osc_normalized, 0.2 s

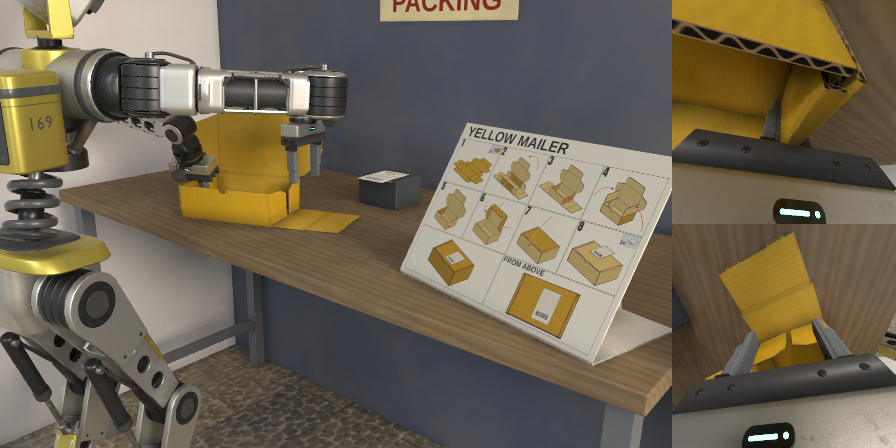R 460 -277 114, 0 0 -100, -100 7 0, 75. L 459 18 22, 40 5 -91, -11 99 0, 9. Base. Camera -802 -1037 438, 84 45 -29, 47 -88 -1

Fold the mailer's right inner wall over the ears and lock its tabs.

[0.019, -0.218, -0.027, 0.001, -0.001, -0.409, -0.41, 0.000, 0.000, 0.000, 0.000, 0.000, 0.000, 0.84, 0.000, 0.000, 0.000]
